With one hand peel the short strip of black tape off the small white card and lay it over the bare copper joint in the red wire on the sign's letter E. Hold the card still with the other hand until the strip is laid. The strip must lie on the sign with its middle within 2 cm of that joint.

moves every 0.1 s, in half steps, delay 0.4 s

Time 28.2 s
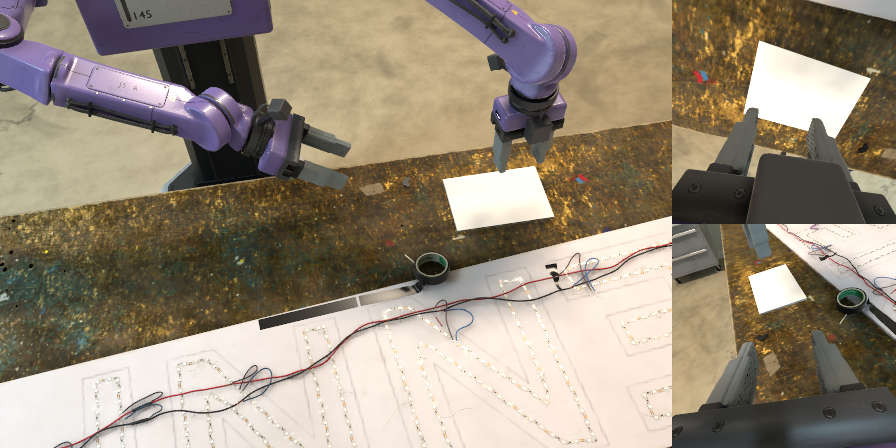C554 R487717435588547493492500400056e360665455 L555721438500600500403500476053e490640484

hold
hold
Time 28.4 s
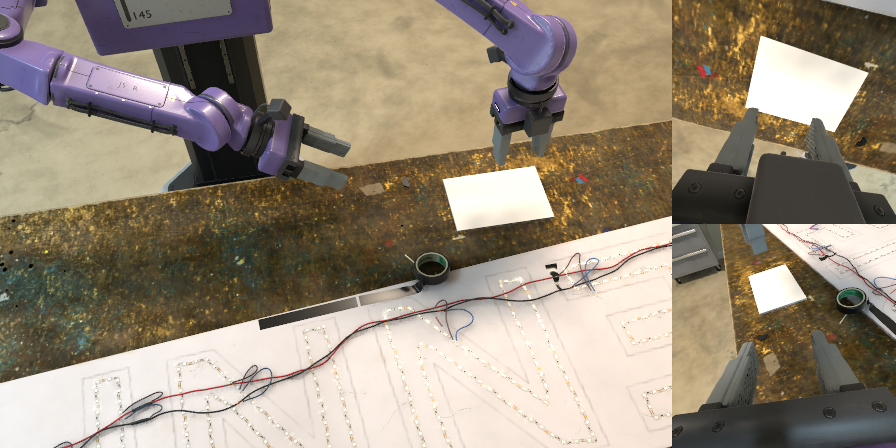C554 R487717435588547493492500400056e360665455 L555719439500600500403500476053e489638485

R500500500
L497498500
L496496502
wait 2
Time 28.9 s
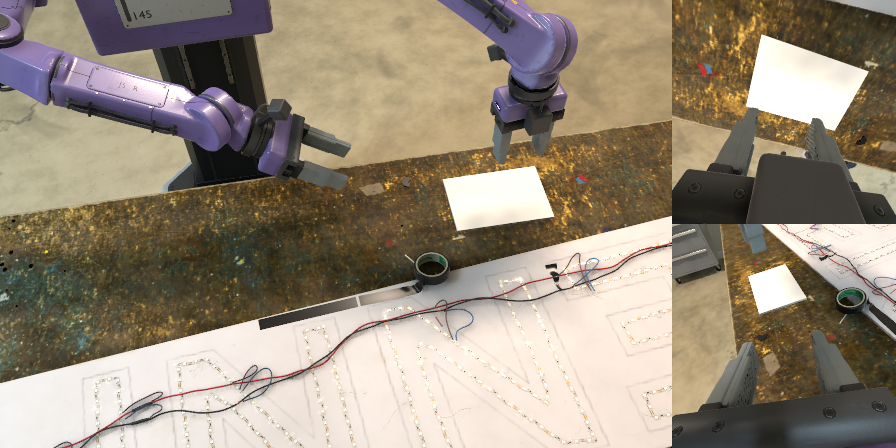C554 R487717435588547493492500400056e360665455 L555719439500600500403500476053e489638485

hold
hold
hold
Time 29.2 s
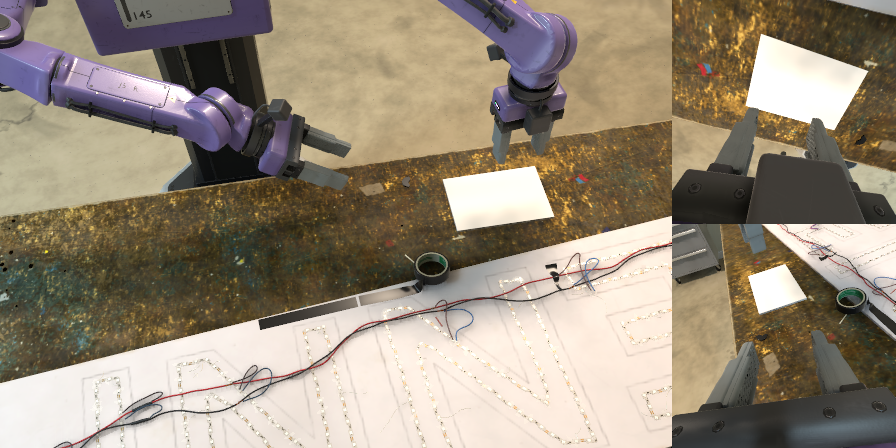C554 R487717435588547493492500400056e360665455 L554718439500600500403500476053e489637485

L500500500
hold
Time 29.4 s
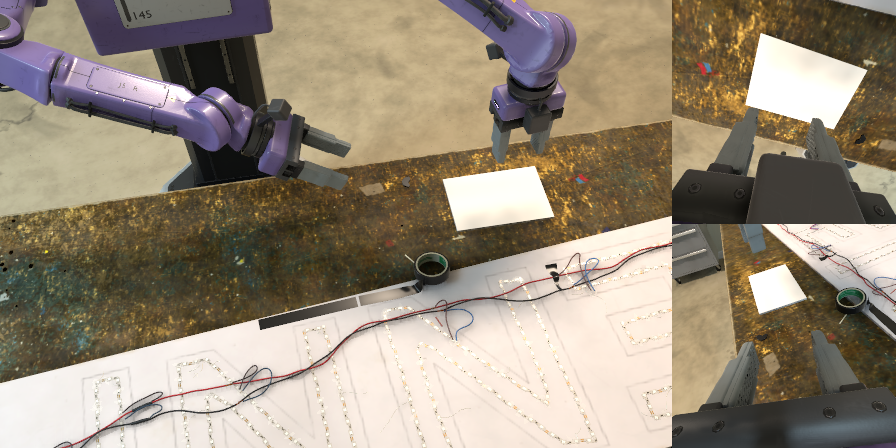C554 R487717435588547493492500400056e360666455 L554718439500600500403500476053e489637485

hold
hold
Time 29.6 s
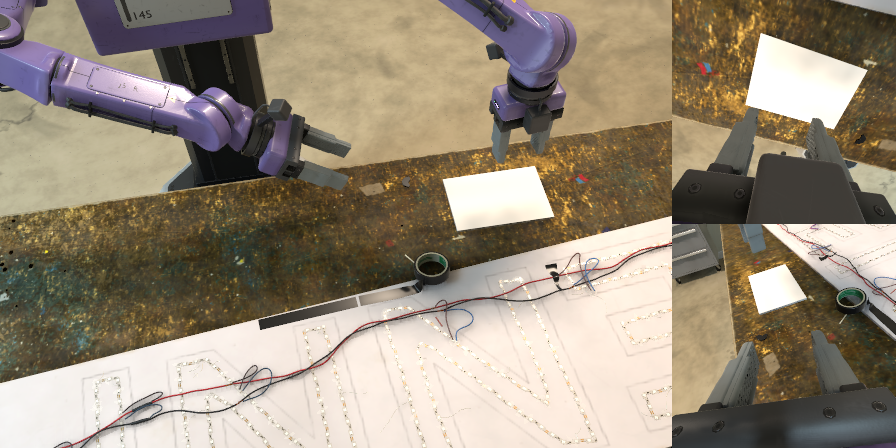C554 R487717435588547493492500400056e360666455 L554718439500600500403500476053e489637485

hold
hold
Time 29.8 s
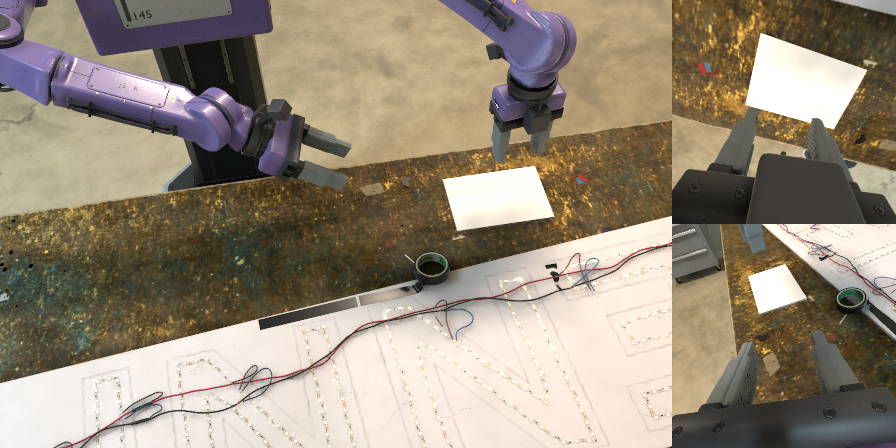C554 R487717435588547493492500400056e360666455 L554718439500600500403500476053e489637485

hold
hold
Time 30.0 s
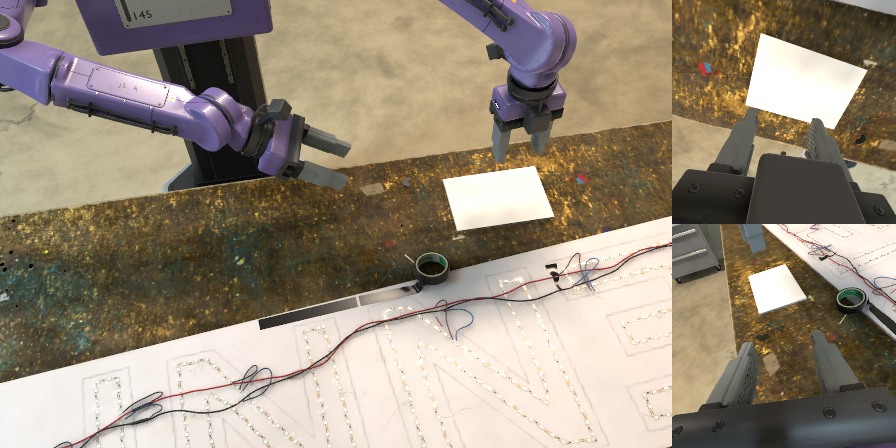C554 R487717435588547493492500400056e360666455 L554718439500600500403500476053e489637485

done
